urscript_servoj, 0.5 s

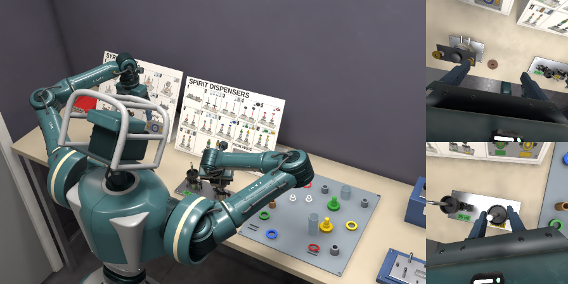R joints 106 31 -111 126 -117 65 81, 422 -49 979, 46 18 -87, 38 -93 1, 43. L joints 122 57 -108 92 -73 99 -147, 467 333 1121, 0 0 -100, 0 -100 0, 110. Torso joints 410. Base. Camera -631 -781 2175, 64 45 -62, 53 -85 -7
servoj([1.8433, 0.5420, -1.9378, 2.1985, -2.0440, 1.1275, 1.4164]) # right
rq_move(155) # right
servoj([2.1254, 0.9993, -1.8784, 1.6025, -1.2735, 1.7261, -2.5595]) # left
rq_move(0) # left
set_torso([0.410])
set_base([0.000, 0.000, 0.0000])

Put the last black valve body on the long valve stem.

servoj([1.8195, 0.5381, -1.9493, 2.1936, -2.0776, 1.1226, 1.4279]) # right
rq_move(164) # right
